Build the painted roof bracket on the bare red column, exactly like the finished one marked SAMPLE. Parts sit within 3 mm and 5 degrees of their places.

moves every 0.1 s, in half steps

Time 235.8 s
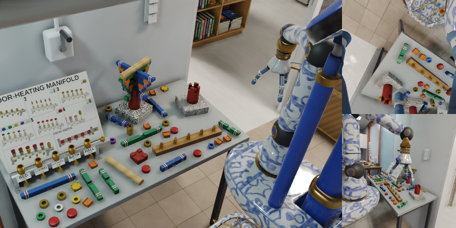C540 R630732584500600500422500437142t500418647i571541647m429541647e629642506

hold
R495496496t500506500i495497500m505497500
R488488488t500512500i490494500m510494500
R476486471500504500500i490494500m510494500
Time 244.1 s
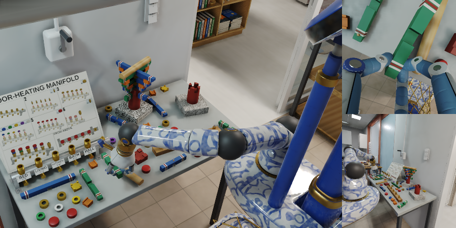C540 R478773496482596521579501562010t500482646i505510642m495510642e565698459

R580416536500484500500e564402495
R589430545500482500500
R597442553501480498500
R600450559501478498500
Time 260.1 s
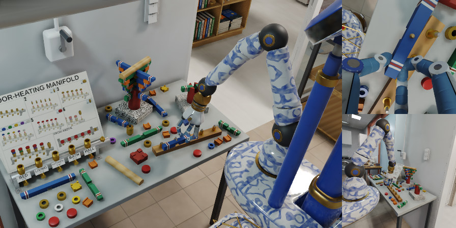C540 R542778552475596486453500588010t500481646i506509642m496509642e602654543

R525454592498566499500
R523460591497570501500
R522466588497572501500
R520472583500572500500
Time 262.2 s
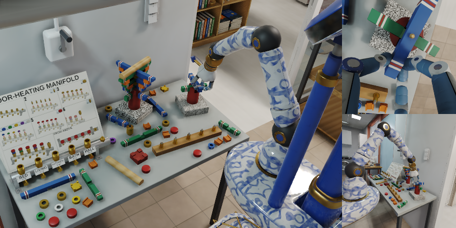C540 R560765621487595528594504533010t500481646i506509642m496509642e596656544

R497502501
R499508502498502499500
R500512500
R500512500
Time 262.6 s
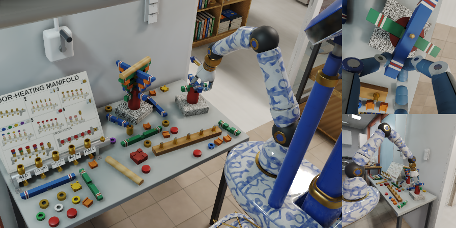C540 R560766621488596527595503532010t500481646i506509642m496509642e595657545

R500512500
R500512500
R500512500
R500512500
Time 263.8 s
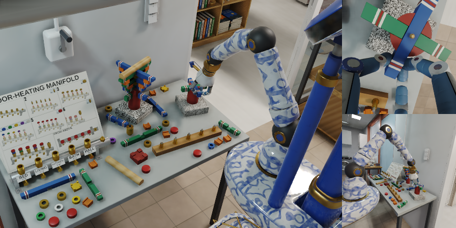C540 R560772621488595527595503532010t500481646i506509642m496509642e594659547

Rt500511495i491493494m510492493
Rt500499500i500500501m499500500
Rt500499500i501501500
Rt500499500i501501500m499501500
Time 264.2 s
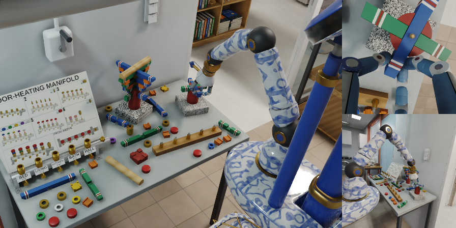C540 R560772621488595527595503532015t500478646i508510643m494510643e594659547

hold
Rt500500499i501500499m500500499
R501500498t500494499i508503501m490504501
R502500496t500492500i511503503m487504503
R503500495i512503503m486503503
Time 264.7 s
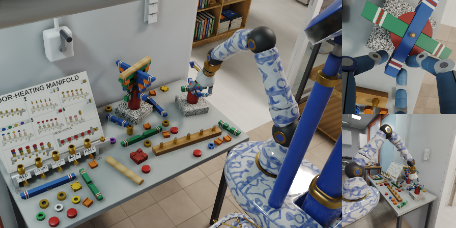C540 R560772620488595528595503532029t500472646i516512644m485513645e594659547

R503502495t500498501i509502503m490501503
R503502495t500502501i506501502
R503502495i506501502m497500501
Rm498500500
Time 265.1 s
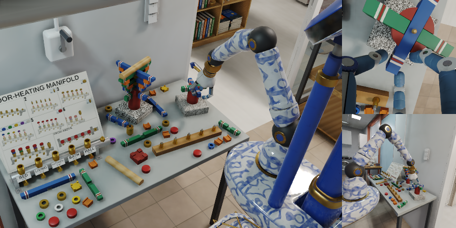C540 R560772619488595528595503532037t500473647i523514647m478513647e594659546

hold
hold
R500484500i502500500
R500462500
R501438498
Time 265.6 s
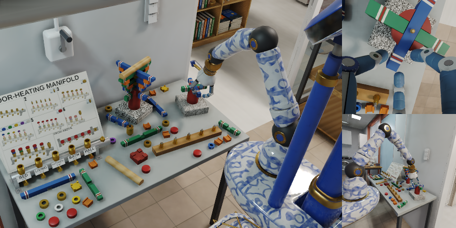C540 R560768619487595528595503532038t500473647i524514647m477514646e595657544

R501422498i499500500
R500414500501500498500
R500410500
R500410500
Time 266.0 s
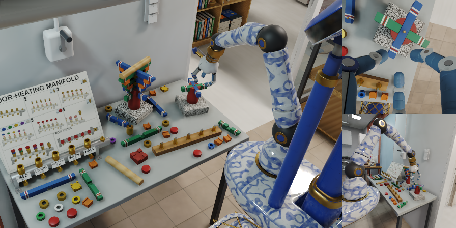C540 R560753619488595528595503532038t500473647i524514647m477514646e600652537

R500410500
R500416500
R500424500
R500442500
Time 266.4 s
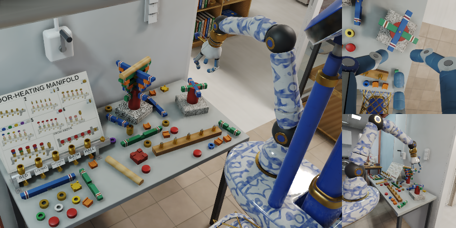C540 R561734619488595528595503532038t500473647i524514647m477514646e605649532

R500464500
R499484502
hold
R500502500
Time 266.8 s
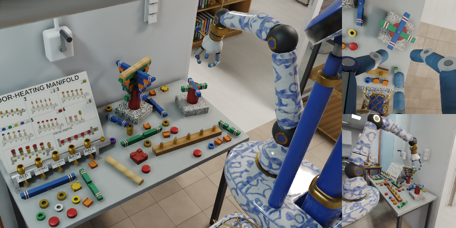C540 R560727619488595528595502532038t500473647i524514647m477514646e605648531

hold
hold
B501506500
B504516500
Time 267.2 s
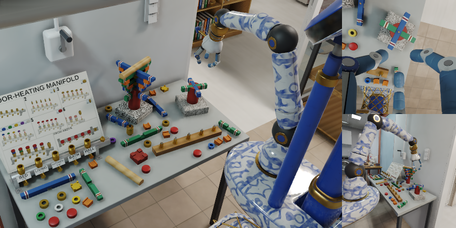C540 R560727619488595528595503532038t500473647i524514647m477514646e605648531

B506527500
B509536500
B511545499
B512552499
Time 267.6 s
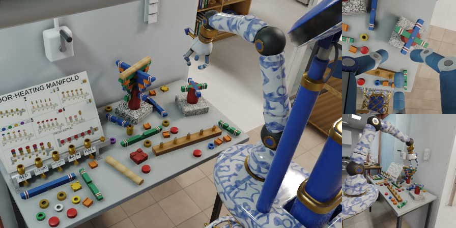C540 R547727612488595528595503532038t500473647i524514647m477514646e591648524

B513556500
B513558500
B514559500
B513557500
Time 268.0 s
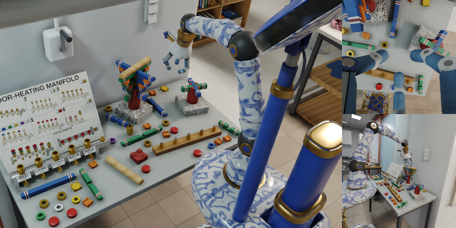C540 R524727601488595528595502532038t500473647i524514647m477514646e569648514

B512551500
B510544499
B508535499
B506525500
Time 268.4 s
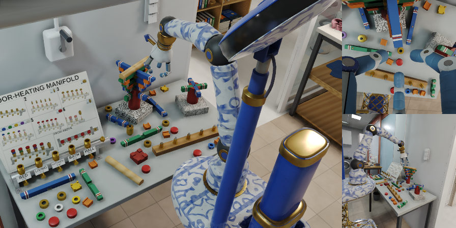C540 R507727593488595528595502532038t500473647i524514647m477514646e552648505

B504514500
hold
hold
hold
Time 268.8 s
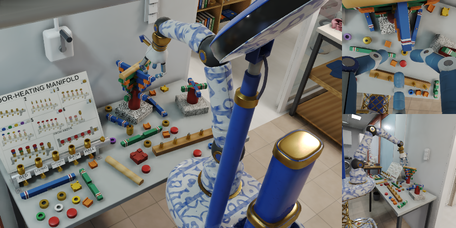C540 R503727591488595528595502532038t500473647i524514647m477514646e548648504

R497492492t500495500i504502500m495503500
R496486480t500489500i509505500m490505500
R492500461498506499500t500484500i514508500m486508500
R487524443496514500500
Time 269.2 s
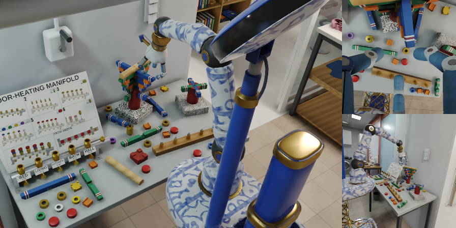C540 R503726587489595528595503530056t500463647i531518647m469518647e550647501

R482550430493526501500
R482570421488538501500
R481582418486546502500
R481588420485552504500
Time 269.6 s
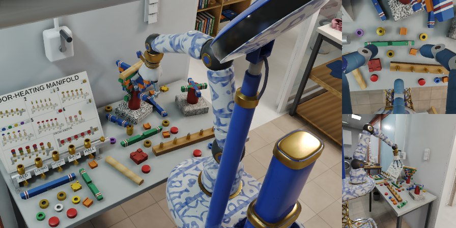C540 R499739571494597523600505505071t500457647i538522647m462522646e549647497

R483592423483558507500
R484596426482560509500
R484598431484560510500
R486600436486558511500
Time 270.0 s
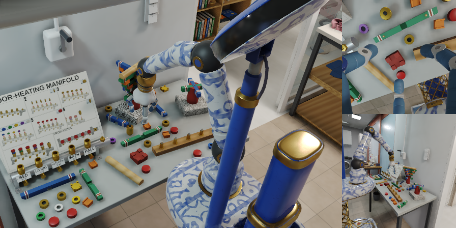C540 R495759555496599515592510462071t500456647i538522647m462522646e541649497

R489604439488554512500e440524496
R490606447490548513500e427532490
R490598460495538511500e430536493
R495584473497528507500e445536505
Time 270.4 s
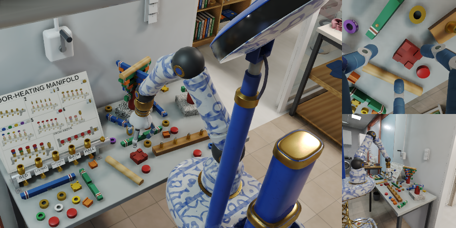C540 R492781544492599510572513432071t500456647i538522647m462522646e527655496

R498560486498514504500e462528511
R499538493499506502500e479518512
R499518497e492508507
Re498502504
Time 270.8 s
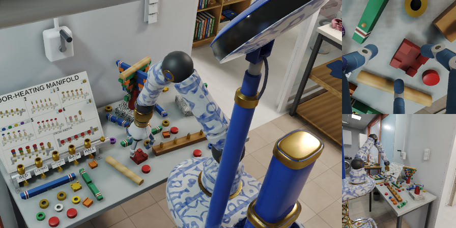C540 R492790542491599510567513427071t500456647i538522647m462522646e521660497

hold
hold
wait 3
R499500502
hold
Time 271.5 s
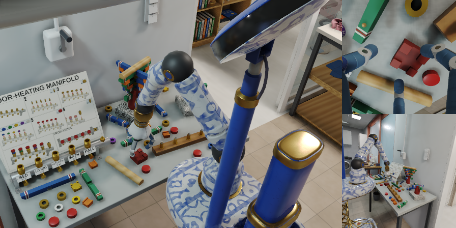C540 R492790542491599510567514427071t500456647i538522647m462522646e521660498

hold
hold
R498514499501498503500
R496528498
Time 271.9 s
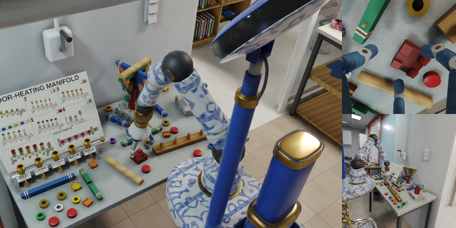C540 R492792542490599510567514427071t500456647i538522647m462522646e521660499

R496534498
R498532499
R500526500
R500520500t500503500i498498500m502499500
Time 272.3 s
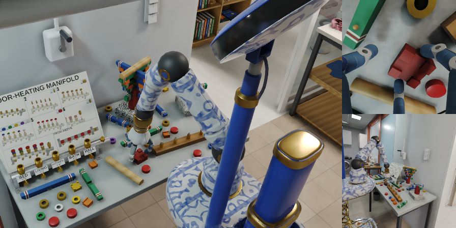C540 R491798542490599510567514427071t500456647i538522647m462522646e518664503

R500512500t500506500i493496500m507496500
Ri491495500m509495500
R501502498t500506500i495498500m504498500
Rt500506500i500500499m500501500
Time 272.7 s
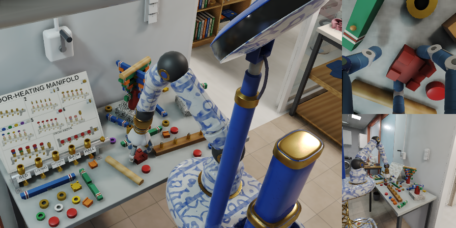C540 R491799542490599511567515427060t500462647i534519647m467518647e518664504

Rt500504499i495498499m505498499
R500502500t500504498i492496498m508496498
Ri491496498
Rt500504499i490496498m509496498
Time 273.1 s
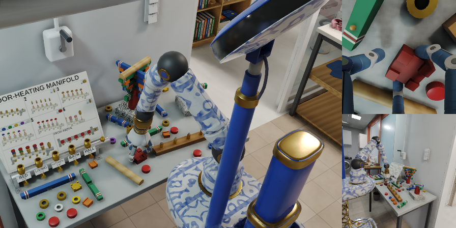C540 R491799542490599510567515428054t500468645i533517646m467517646e518664504

hold
hold
hold
R500500500
R500494500
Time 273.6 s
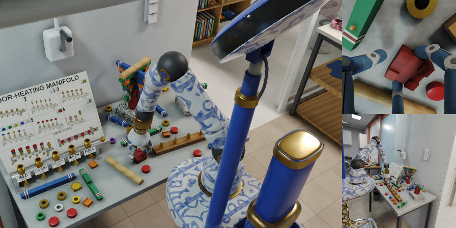C540 R491799542490599510567515427052t500471645i532516646m467516646e518664504

R500488500
R500482500
R502476501
R502474501
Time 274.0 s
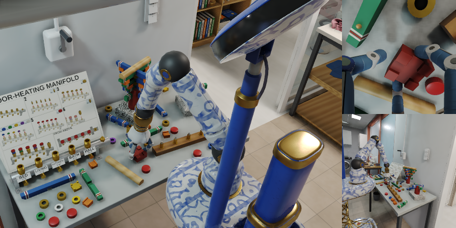C540 R491795542490599511567515428052t500471645i532516646m467516646e519662501

R500476500
R500486500
hold
R500500500
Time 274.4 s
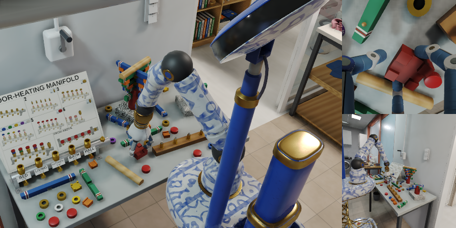C540 R491792542490599510567515427052t500471645i532516646m467516646e521660499

hold
R502498501
R508486506
R517472510500498500500
R541458522500492500500
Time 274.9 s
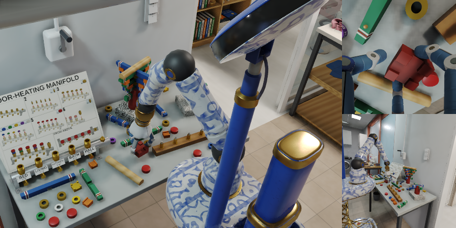C540 R493789543490599511568515428052t500471645i532516646m467516646e523658498

R564450537500484500500
R583450555498476499500
R591452565499470497500
R592456572501464498500
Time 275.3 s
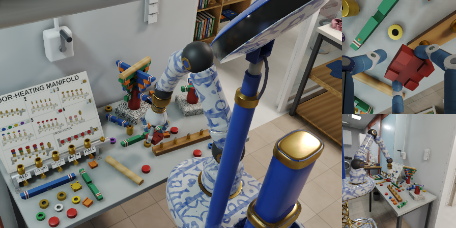C540 R509778553488599508578514439052t500471645i532516646m467516646e537652502

R589458578501460498500
R584462584499458497500
R579464591499456497500
R574468597500456500500
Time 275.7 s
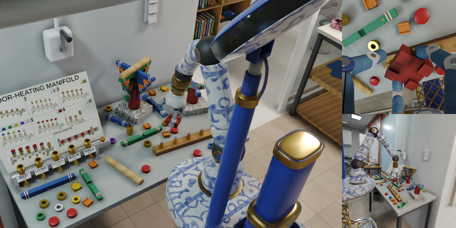C540 R528769570488599504593513466052t500471645i532515646m467516646e546651509

R567468601500454500500
R560470606501454498500
R554474610503456499500
R548478614503458499500
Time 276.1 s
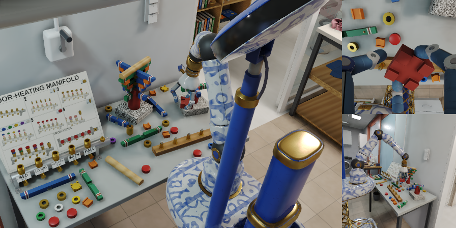C540 R541763592488599499599512499052t500471645i532515646m467516646e549657523

R542480617503460499500
R534486620503464499500
R527492619502468501500
R518500606502476501500
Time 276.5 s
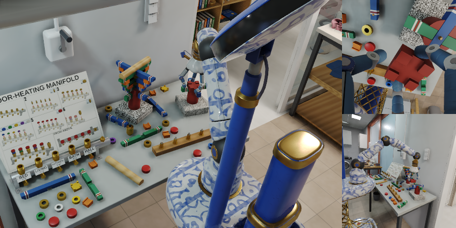C540 R549759617489599496596511526052t500471645i532515646m467516646e552671542

R511508589502482501500
R504516557
R500518529
R498510510
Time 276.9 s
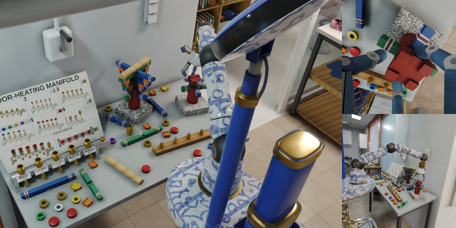C540 R551762629490599495593511534052t500471645i532515646m467516646e555684553

hold
hold
hold
R501504498501500498500
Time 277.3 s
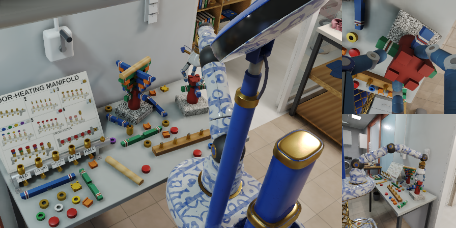C540 R551762630490599495594511533052t500471645i532515646m467516646e555684553

R502508496502500496500
R500510496502500496500
R500510496
R501510498
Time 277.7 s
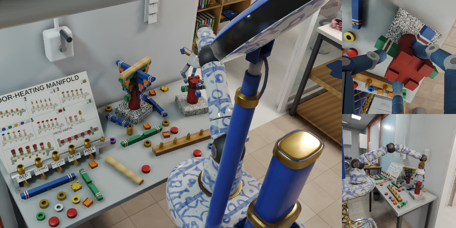C540 R551764629492600496594509533052t500471645i532515646m467516646e554683552

R500510500
R500510500
R500510500
R500508500
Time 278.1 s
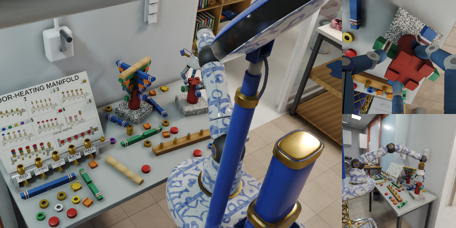C540 R551766629492600496594509534052t500471645i532515646m467516646e554684552

hold
hold
hold
R496500498t500499500i492499498
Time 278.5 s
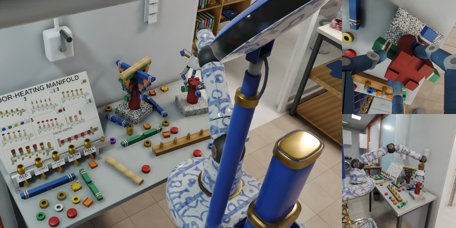C540 R551766629492600496594509534052t500471645i532515646m467516646e554684552

R495500497t500495500i496501499m505501499
Rt500489501i502504500m499504500
Rt500488501i504505500m496505500
Rt500491501i504505500m496505500
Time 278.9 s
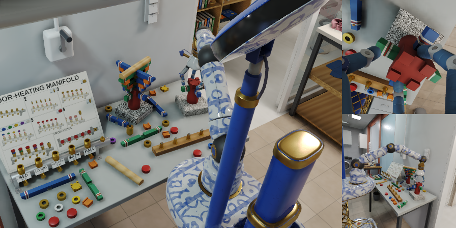C540 R550766629492600496594509534064t500460646i535519646m465520646e553684552

R500502500i504504500
Ri502501500
hold
R500498500m500499500
R500482500
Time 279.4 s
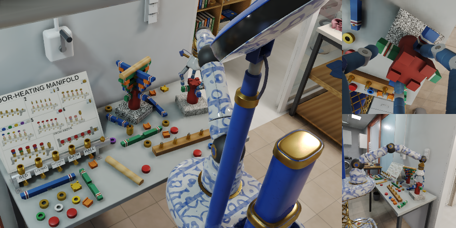C540 R550766629492600496594509534070t500457646i538521646m463522646e553684552

R503466499
R514460489
R531466477501498498500t500502500i498499500m502499500
R553482459503492499500t500508500i493496500m507496500
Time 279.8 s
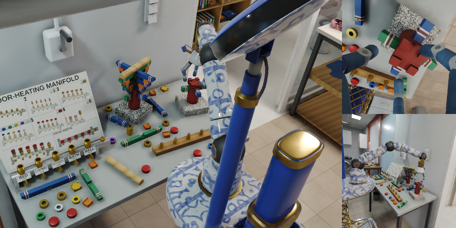C540 R553758627492600497594509534069t500457646i537521646m463521646e555679549

R573504444504486500500t500512500i490494500m510495500
R586522435507480499500t500512500i490494500m510495500
R590534432508476497500t500501500i499500500m501500500
R588542431510474498500t500504499i494497499m506497499
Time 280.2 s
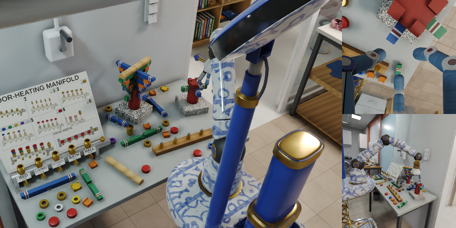C540 R570762614493600501588506547047t500469646i528516646m472516646e561667540

R589546434509472500500t500502500i498499500m502499500
R588550436509472500500t500504500i496498500m504498500
R586556437511472501500t500500501i499500500m501499500
R583560438510474502500t500504499i494497498m505497498
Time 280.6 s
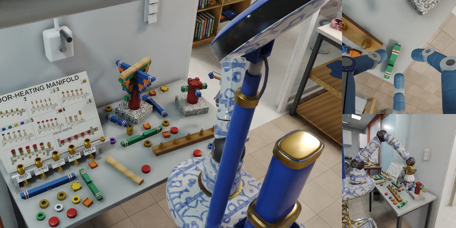C540 R589772600491599507577502564042t500471646i526515646m475515646e571661534

R579564440508476502500t500501500i499500500m500499500
R568564450506482501500t500504499i496497499m504498499
R554562461504486500500t500499500i501500501m499500501
R533548478t500502500i498499500m502499500
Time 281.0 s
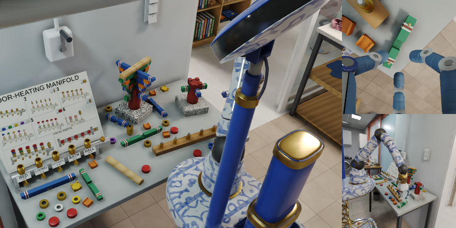C540 R603786589489599510567500574036t500474646i522513646m477513646e583663535

R515532487502498501500t500499501i501501501m499501501
R504516495i501501501
hold
Rt500499500
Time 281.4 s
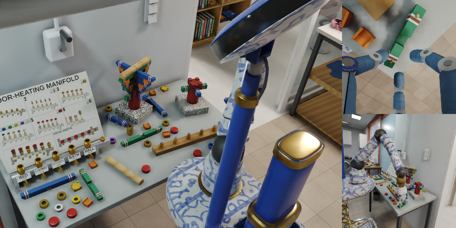C540 R605790587489599510566500575038t500473647i523514647m477514646e586665536

hold
R500504500
R504516497500498500500
R505528494
